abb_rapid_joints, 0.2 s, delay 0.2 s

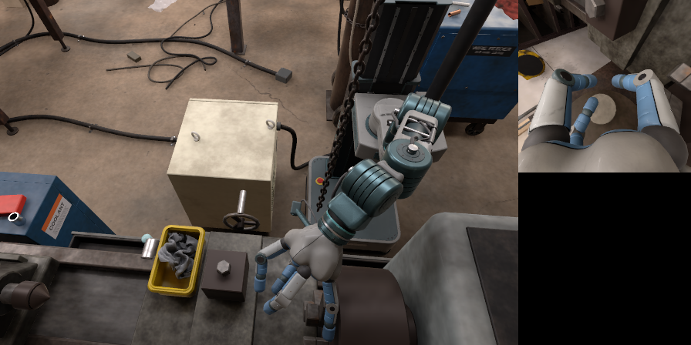R joints 1 24 31 49 24 50 -117, 748 -358 1152, 53 -54 -65, 48 83 -28, 126, tips 0 -31 157, 30 0 158, 0 114 145, -30 0 157. Torso joints 522. Camera 889 -354 1773, -55 -8 -83, -10 99 -3
MoveAbsJ [1.1,24.3,31.4,48.6,23.6,50.0,-117.3], vmax, fine, tool0;
g_MoveTo 125.7;
Set_thumb [0.0,-30.9,157.0];
Set_index [30.3,0.0,157.6];
Set_middle [0.0,113.8,145.5];
Set_ring [-30.4,0.0,157.4];
Set_torso [522.0];

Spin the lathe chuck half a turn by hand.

MoveAbsJ [-0.8,26.4,28.1,54.2,22.1,48.7,-116.6], vmax, fine, tool0;
g_MoveTo 125.8;
Set_index [30.1,0.0,157.3];
Set_middle [0.0,113.9,145.4];
Set_ring [-30.9,0.0,156.9];
